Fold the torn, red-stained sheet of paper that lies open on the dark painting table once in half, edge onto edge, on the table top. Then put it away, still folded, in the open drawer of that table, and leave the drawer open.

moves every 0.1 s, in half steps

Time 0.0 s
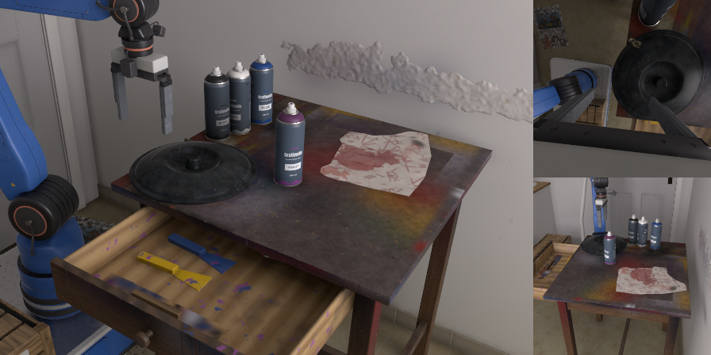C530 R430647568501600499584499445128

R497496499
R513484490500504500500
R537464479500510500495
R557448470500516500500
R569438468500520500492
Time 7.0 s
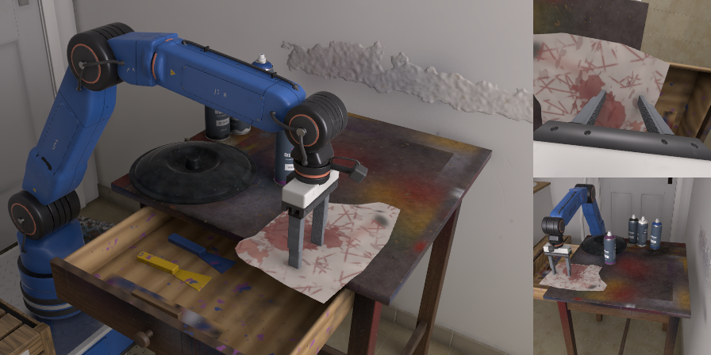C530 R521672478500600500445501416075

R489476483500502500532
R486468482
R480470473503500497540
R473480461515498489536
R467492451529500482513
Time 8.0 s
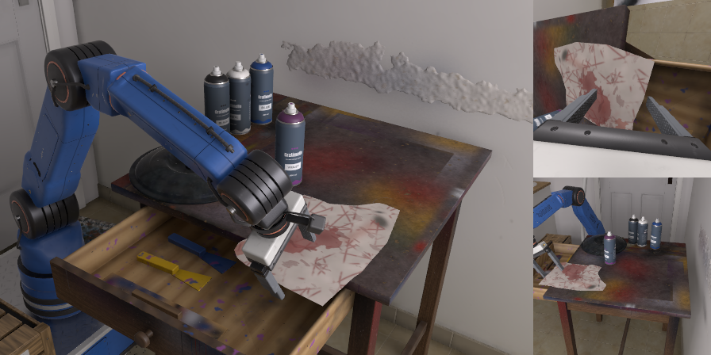C530 R515671469527587542453550428116

R520532533547502468482
R526526541545502468500
R527522545544500471483
R523510540541500474500
R519502531534500477486
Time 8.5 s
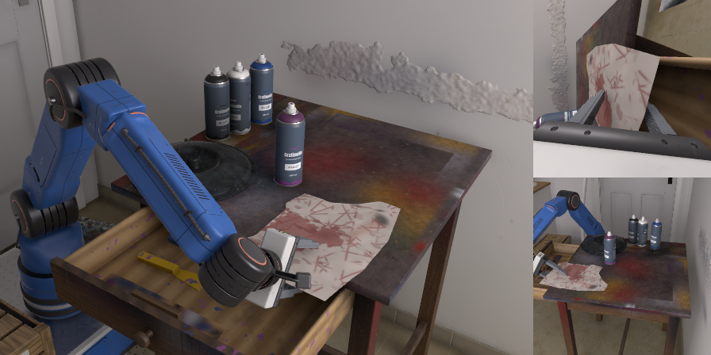C530 R522679479548550572472586458068

R514492523527500482500
R509490518521500487500
hold
R500494504503500497500
hold
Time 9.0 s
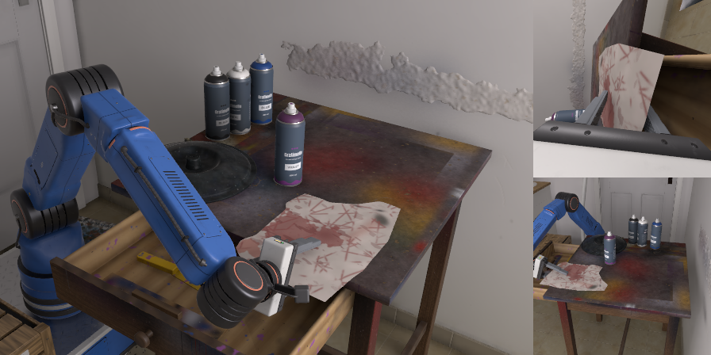C530 R524678482551537577480593469067

hold
R497496499
hold
R497494499
R496492500
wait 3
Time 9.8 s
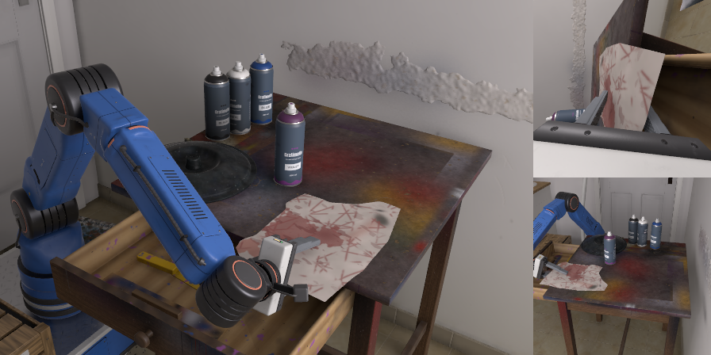C530 R524678482551538577480593468067

R501504508
R503512512500498500497
R496508502
R484500483
R476496469
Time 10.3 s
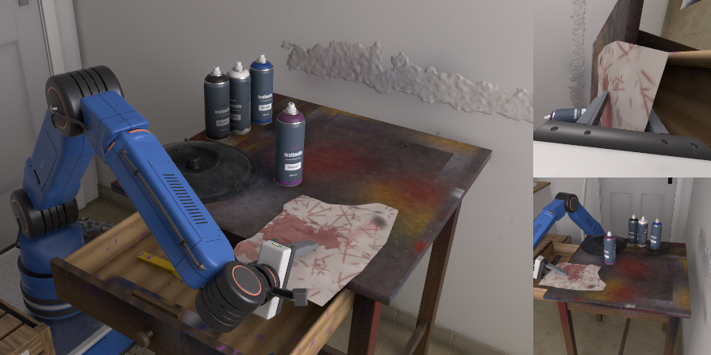C530 R523679481551537578480593469064

R477496464500500500497
R475496465
R475496465500500500497
R478496468
R480496472499500503490
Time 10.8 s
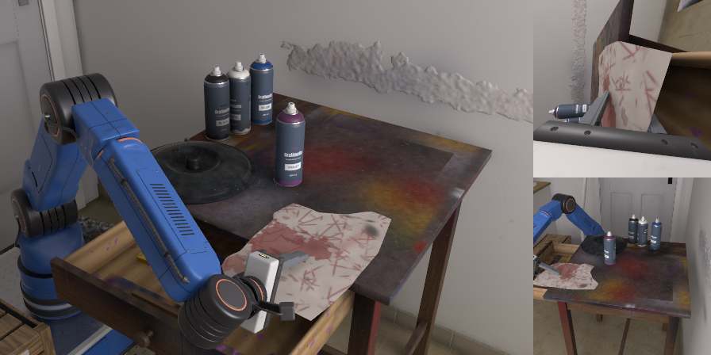C530 R518678473551537578481593469054

R485482480499500503490
R491474489498500501490
R497462497498500501490
R496462502498500501460
R498468501498500501460
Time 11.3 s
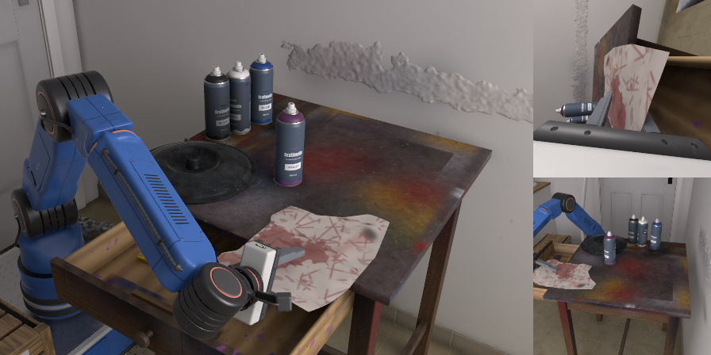C530 R516672471550538577479592468029

R499470503498500501460
R502470504496500502486
R503470507495500504500
R511460515483496511500
R521450524469494519500
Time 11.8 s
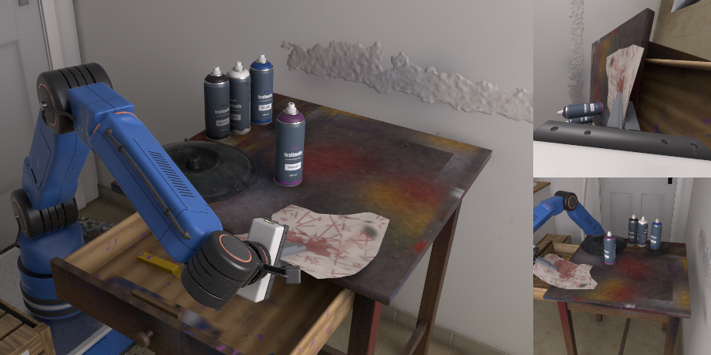C530 R518665473548545575476589462002

R528440532458490524500
R530440537452490526500
R534444540449490528500
R536448541447488528500
R539454542446488526500
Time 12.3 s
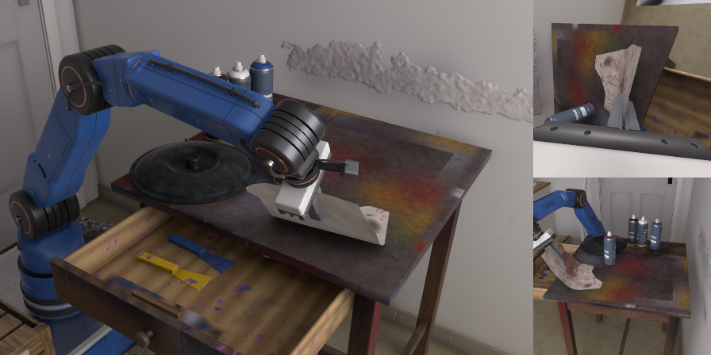C530 R527650483523585547462552424002

R540460544445486525500
R539464547444486523500
R541468548444486523500
R541474548442488522500
R541482548442488522500
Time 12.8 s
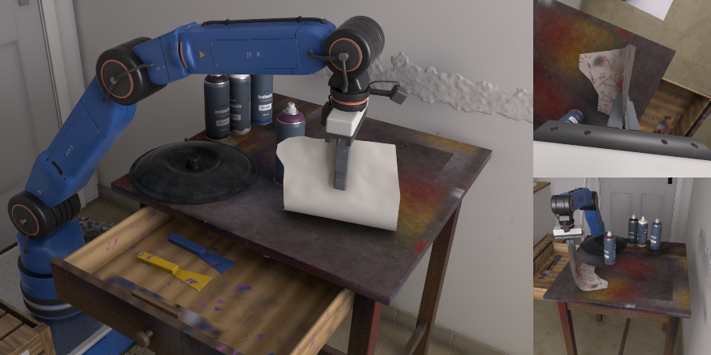C530 R539642496500600500466500406002

R539490547441488520500
R538498545440490518500
R538504545440492516500
R539510542440492516500
R536518539441494515500
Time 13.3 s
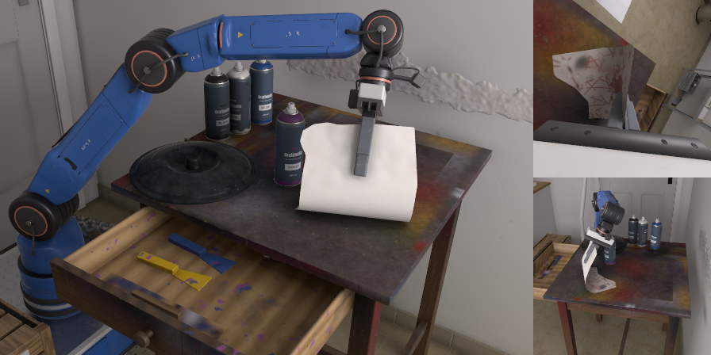C530 R550644508486585449478447418002

R530522535443496515500
R521530526451498512500
R516540519461498510500
R509540511471500508500
R503534507478500505500
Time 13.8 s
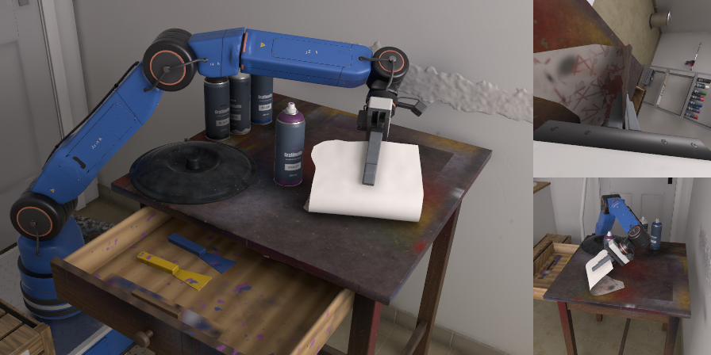C530 R555654514480559422485419443002

R499518503488500503500
R498504501
hold
hold
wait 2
R498496496
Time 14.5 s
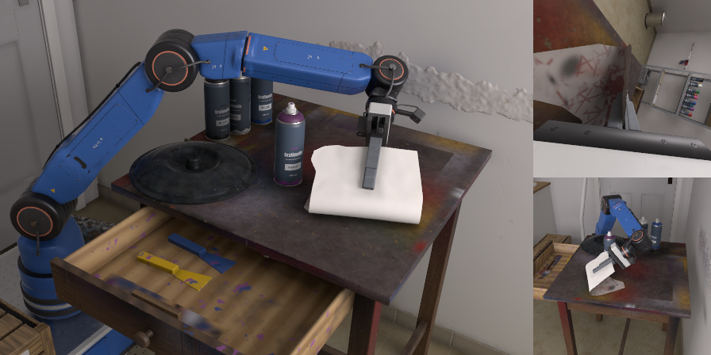C530 R555656514480556420486417446002

hold
hold
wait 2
R493504503512488497500
R487514505526478496500
R484518504540478492500
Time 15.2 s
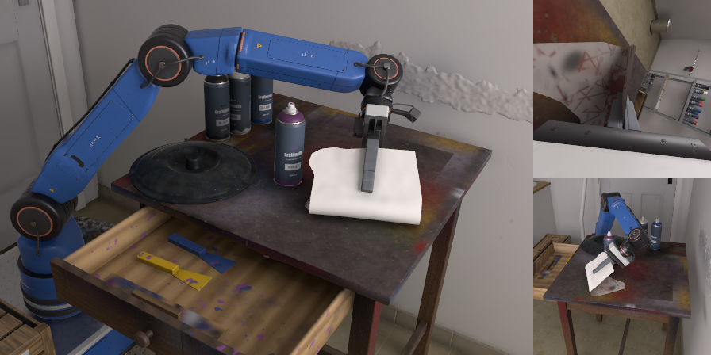C530 R554658514486562423490422438002

R493528503549484493500
R497532499555492493500
R497530499558498494513
R499522503560500493500
R498518512560500493533
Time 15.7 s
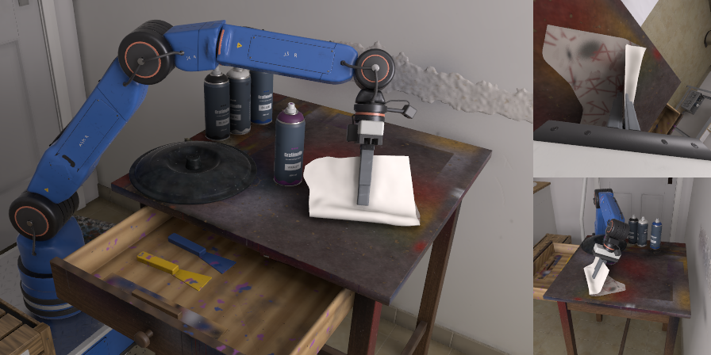C530 R554666515496592460491460409002

R499514518558500494500
R498512522556500494528
R501510523550500495500
R499508524542500498520
R500504526532500498500
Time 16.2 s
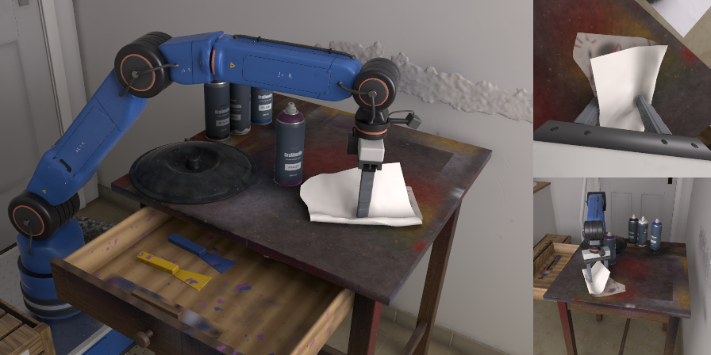C530 R554671520501600505491505401076

R499498524523502497520
R500496526517500499500
R500498522515500500518
R501498523513500499500
R499498520511500500514
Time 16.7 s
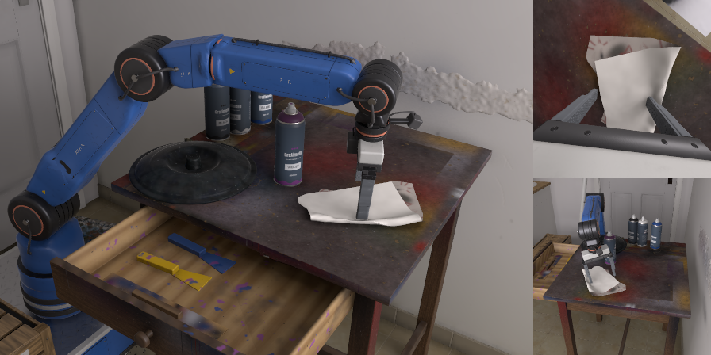C530 R555669526502598517490517402115

R498494522509500501500
R499488518
R498462512503500501500
R497436503496504502500
R499432498490522502500
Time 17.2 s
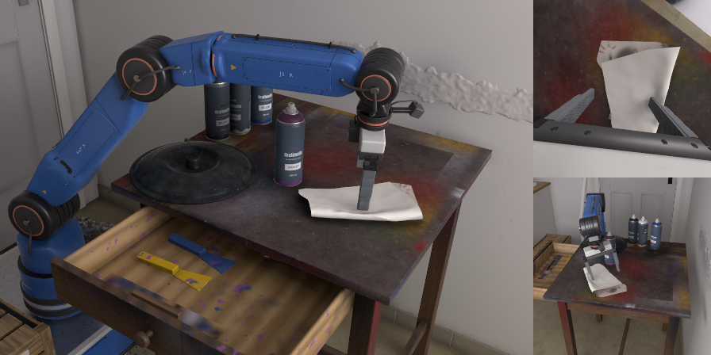C530 R555661529502598519489519402128

R500444496486542502494
R501462493486560503500
R502476488491572504489
R505488485493578505500
R503492486495580504483
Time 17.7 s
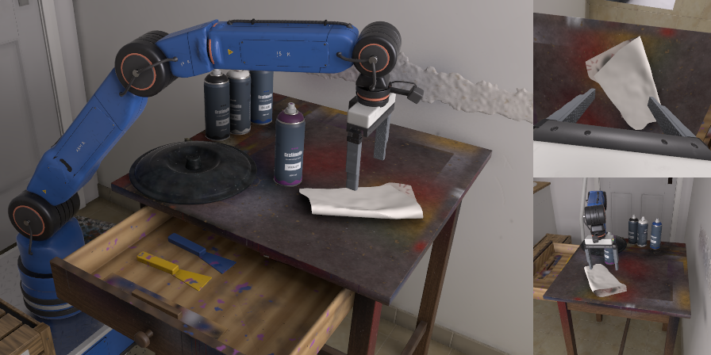C530 R556653527505600507439509421117

R503496486497578503500
R500498485497578503494
R500500485497576503500
R498500486498572501495
R498500484498564501500
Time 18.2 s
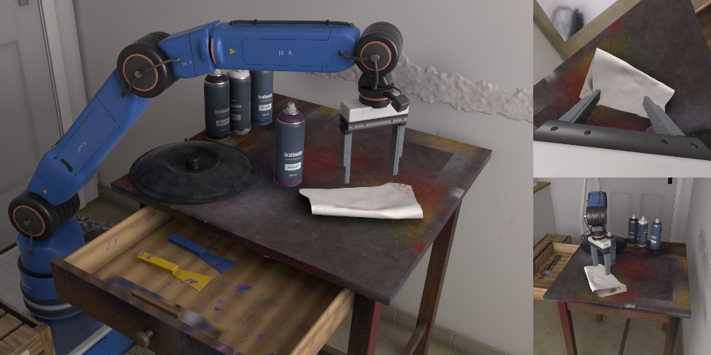C530 R557654523506600501402506479100

R498500486500554500500
R499500492500532500500
hold
R497496499
hold
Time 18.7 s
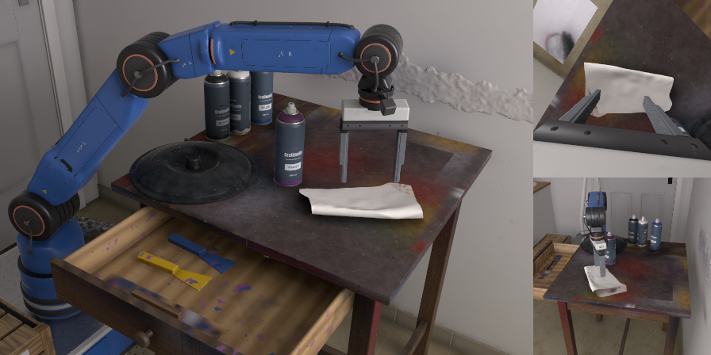C530 R557655522506600500400506505100

R497500499500500500500
R499516498500502504500
R503536497500504506500
R503552497500506506500
R501550497500504506500
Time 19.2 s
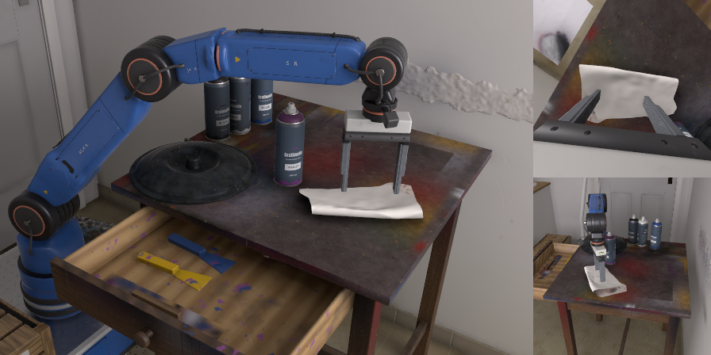C530 R558662521502600500400502507100

R500540500
R498532501
R496520500
R496516495
R482508473
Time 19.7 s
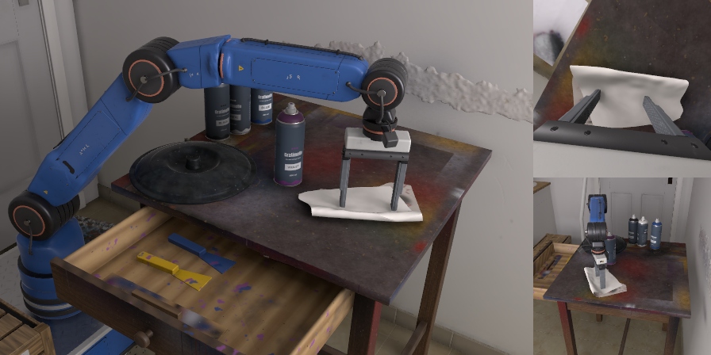C530 R558671521500600500400500508100

R466500449500502500500
R452498429
R449498424500502500500
R444498417
R444498415
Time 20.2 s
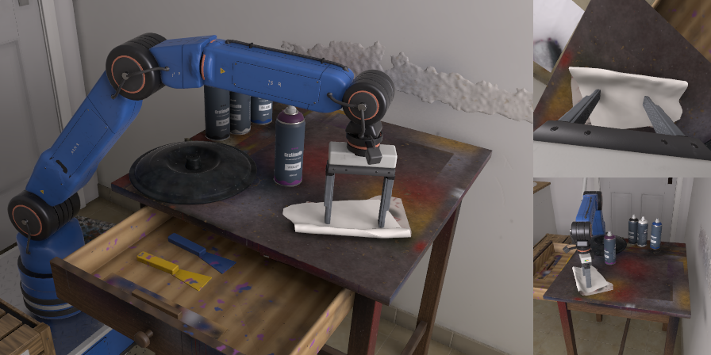C530 R547672504501600500400501509100

R443498413501502502500
R443498413
R440498412500502500500
R442498416498502501500
R456498434
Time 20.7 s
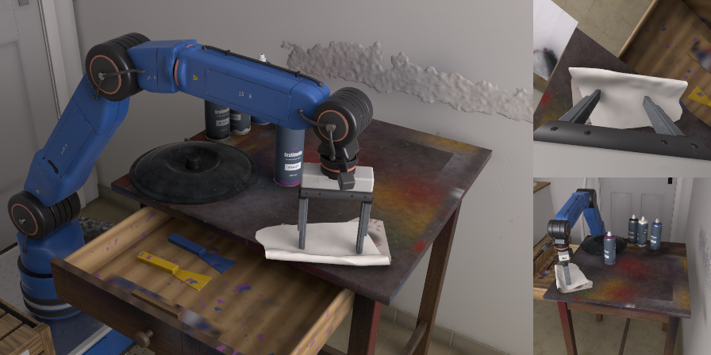C530 R532672481501600500401501511100

R471494456
R482468477499500498500
R488438492500500494500
R475422497498500484500
R457430496496502474500
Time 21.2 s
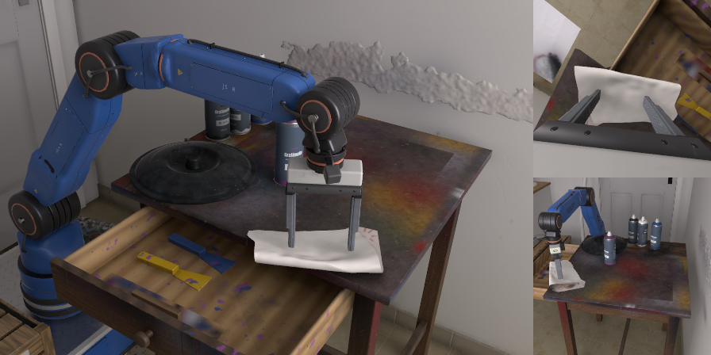C530 R527662475506600500401506511100

R433446495496502463500
R419466492495500457500
R410478491496500452500
R415486494495500450500
R428502497495500450500
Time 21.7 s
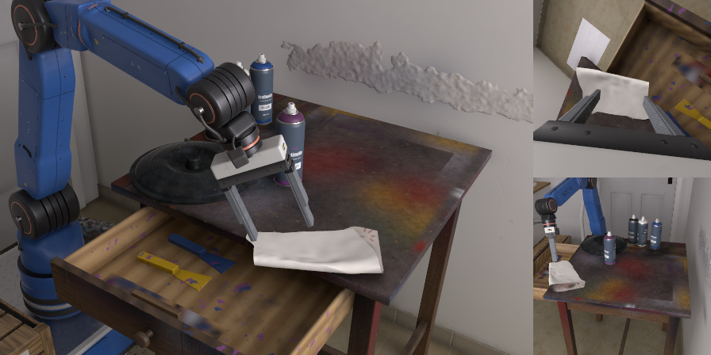C530 R507654474544590495411544510100

R440518501495500450500
R454532504496500454500
R465534504496500463500
R478524500497502477500
hold
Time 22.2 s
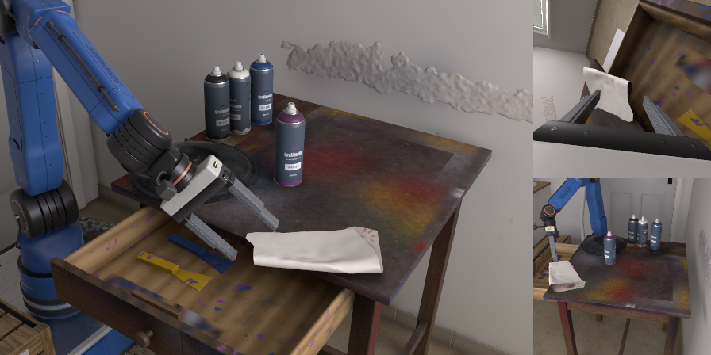C530 R496662474573568492432573508100

hold
hold
hold
R498496501
R499496503
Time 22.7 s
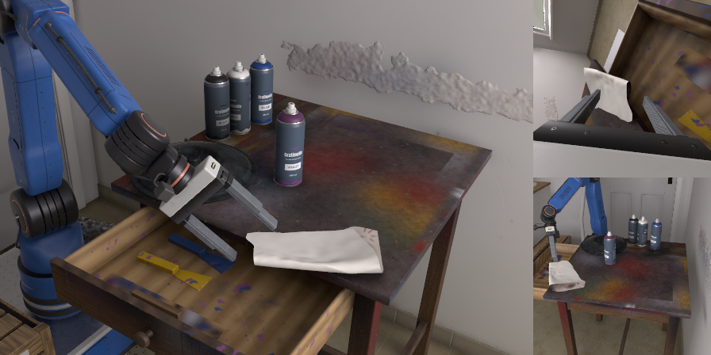C530 R496662475573568492432573508100

hold
hold
hold
R510520504499504492500
R525540507497506482500
R537542506497506477500
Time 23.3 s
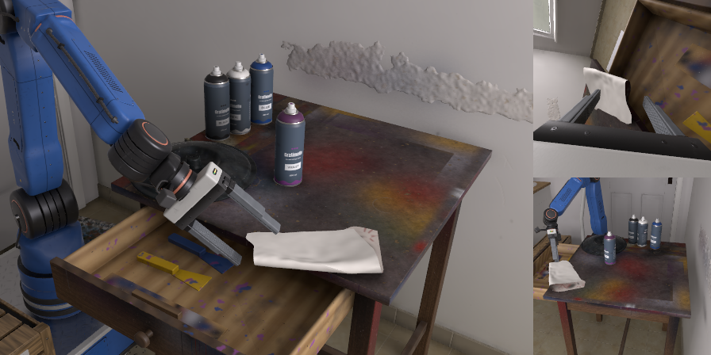C530 R498665476575565490435576509100

R544526502496504476500
R547514498497502477500
R547506494497502482500
R544502491498500486500
R537498489498500490478
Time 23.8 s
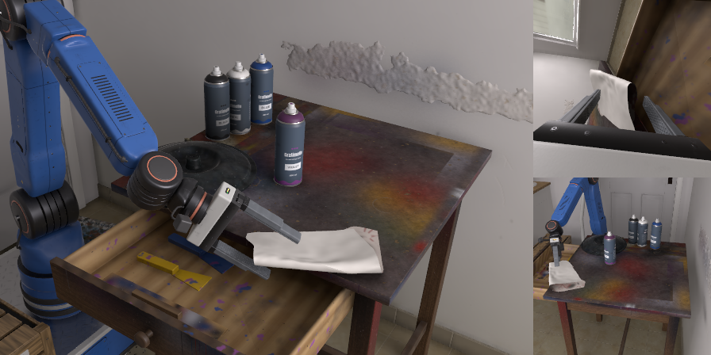C530 R512672475586549486451587508100

R517496493500500494500
R496492500500500496460
R486490502498500496460
R486490502498500496460
R486490502501500497475
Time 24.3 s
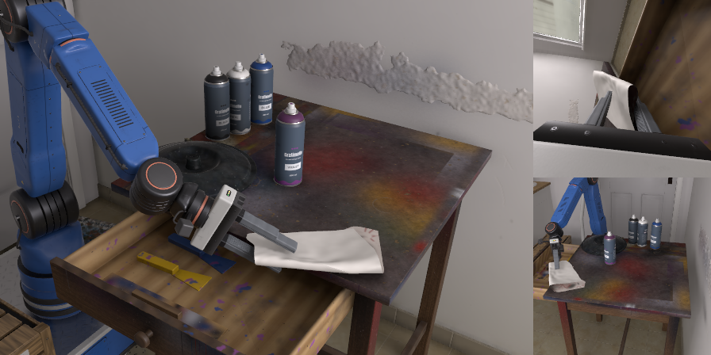C530 R512671474588545486455589507046

R487490501501500497468
R487490501
R489488500499500498493
R491482499499500498493
R496476500499500498495
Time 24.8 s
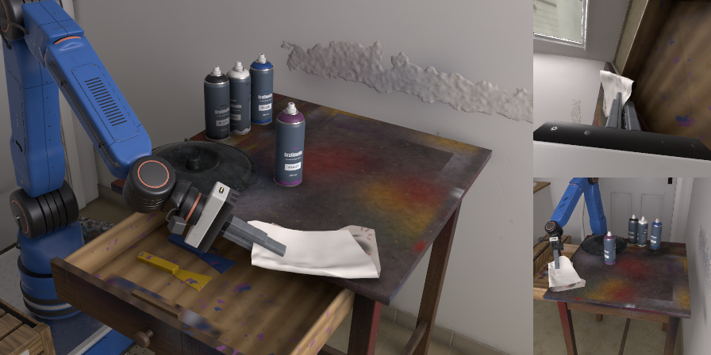C530 R510669475589544486457590507004

R496466500499500498500
R494460500500500496500
R490456502500500494500
R490458502
R494472500
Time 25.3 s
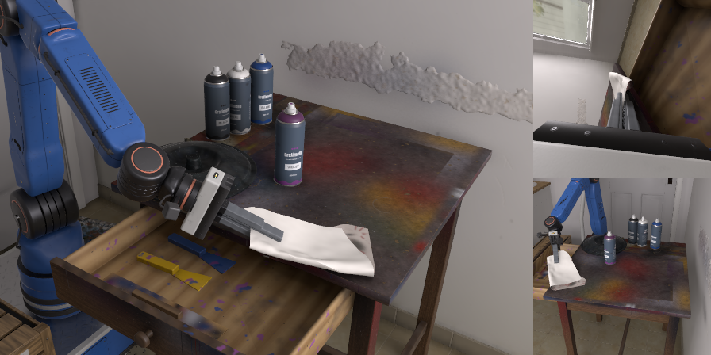C530 R508660475590541486459591506002

R497488499499500498500
hold
R497496499
hold
hold
R468490485501512497500
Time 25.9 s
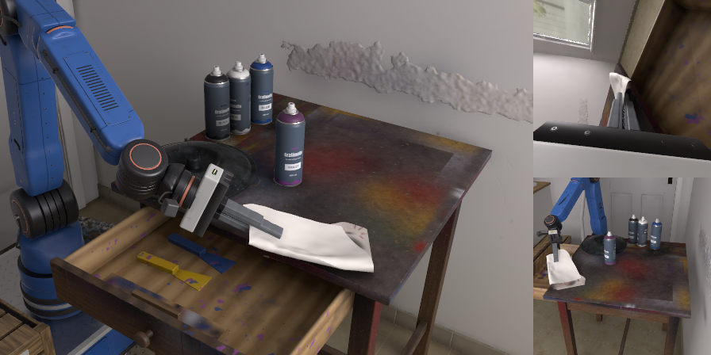C530 R508659475590541486460591506002

R435484468500526496500
R411480457498534496500
R402486451499538498500
R398492451499538498500
R400498450498534501500
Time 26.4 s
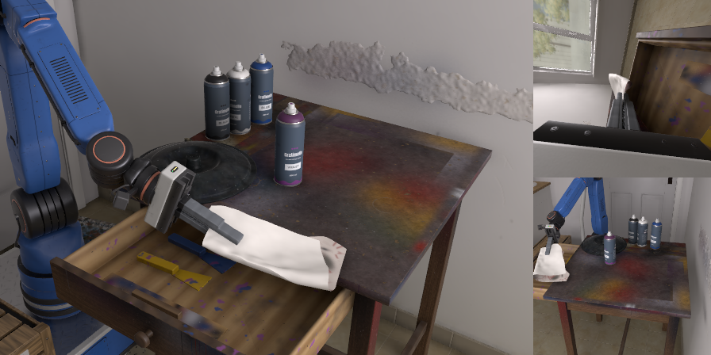C530 R487656464584537461466593516002

R415520457499526503500
R436542466502516506500
R457562479505510507500
R469570489506506508500
R484570504507504512500
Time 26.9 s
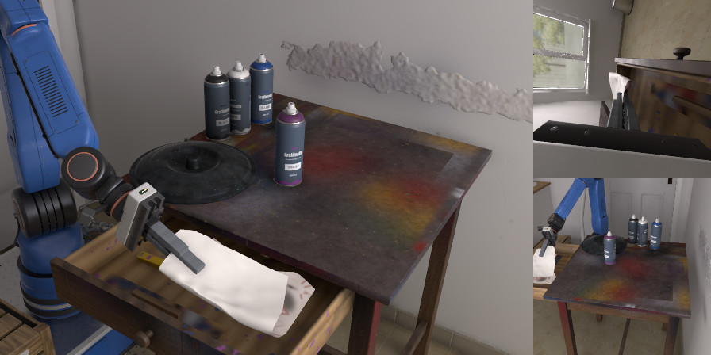C530 R472668457576542450465591523002

R497566514511502515500
R507560523511500515500
R511552528510500513500
R513540531506500510500
R514532533505498507500
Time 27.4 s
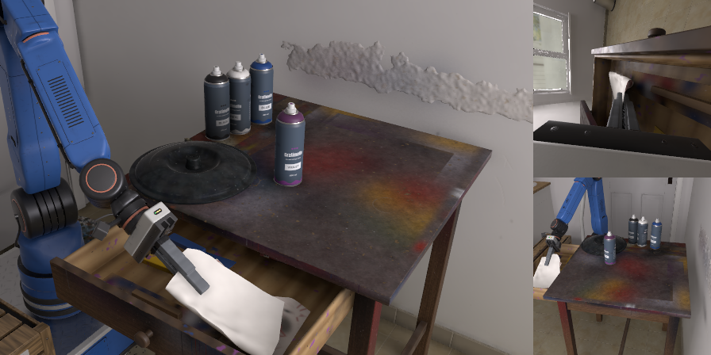C530 R473683462570554453455584530002

R515524531504498505500
R514516529503500503500
R508506519
hold
hold
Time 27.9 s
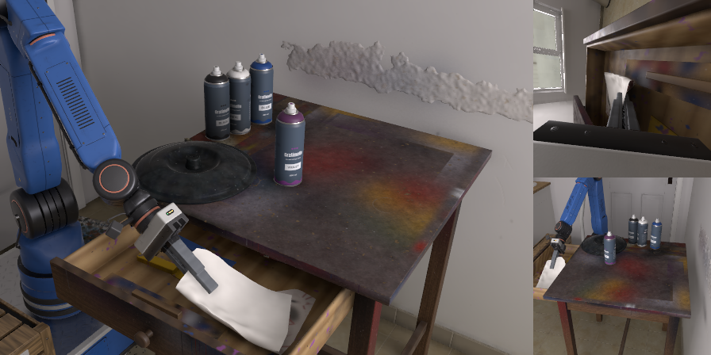C530 R477688469569557455453582532002

hold
R501496497501500502512
R505494496502500504528
R505492496503500503500
R499490498504500505540
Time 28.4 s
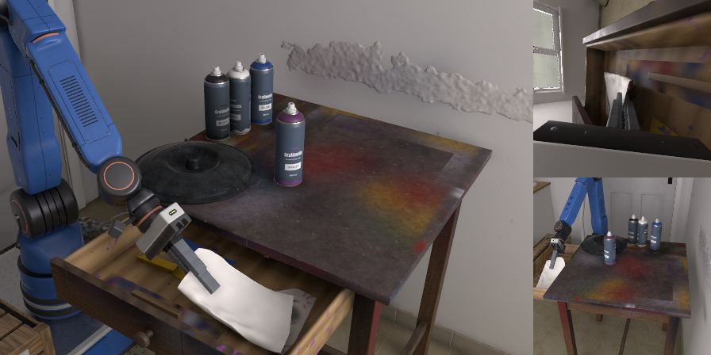C530 R478687468568559455451581533016

R482490509505500507500
R467486520505500507508
R456478529505500507500
R452470530506500508500
R453460528506500508510
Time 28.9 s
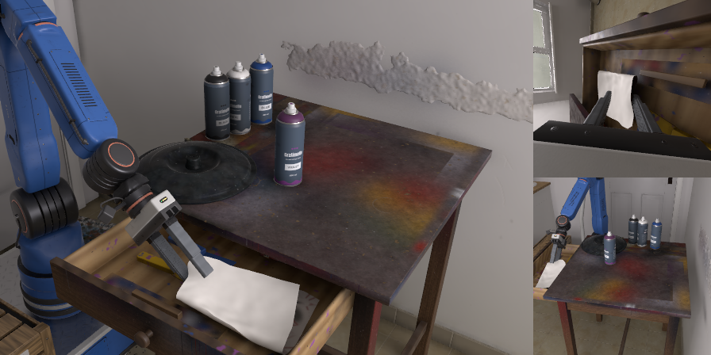C530 R470683474564565458446576536050

R458448524506500508500
R463438521506500508514
R465426521507500512500
R467414520510500513514
R469406515511500515500
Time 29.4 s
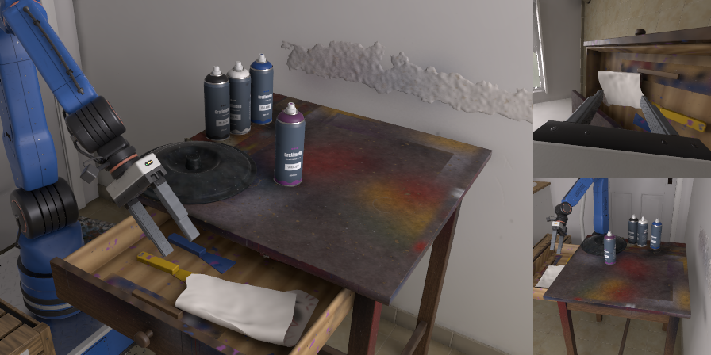C530 R461669479558571461440570539086

R474406511511500515512
R483414507511500515500
R491424504508500514500
R496448502506500508500
R498476501
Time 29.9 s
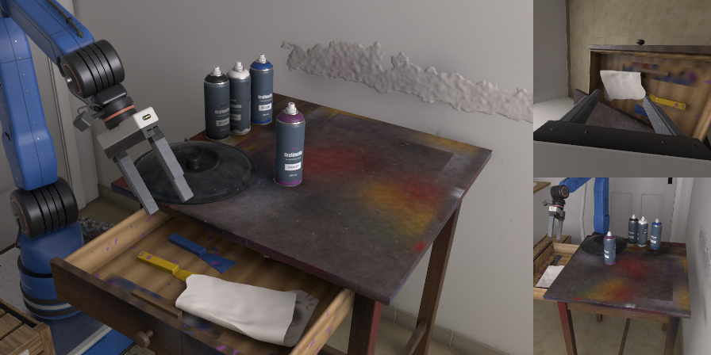C530 R457647482548582468432558545100

hold
hold
hold
hold
hold
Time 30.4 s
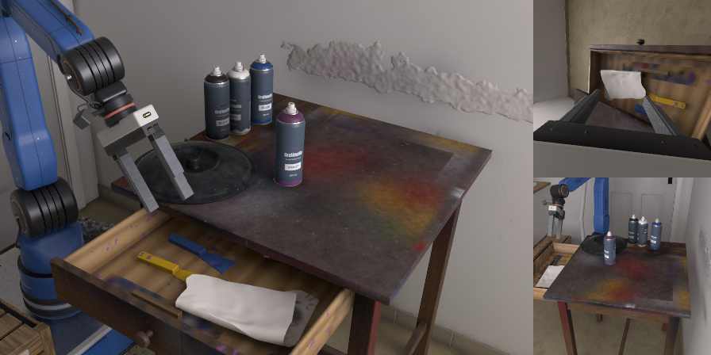C530 R457646482548582468432558545100

hold
hold
hold
hold
hold
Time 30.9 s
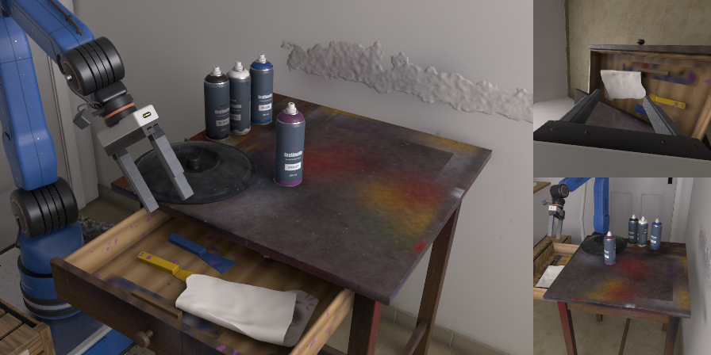C530 R457646482548582468432558545100

done
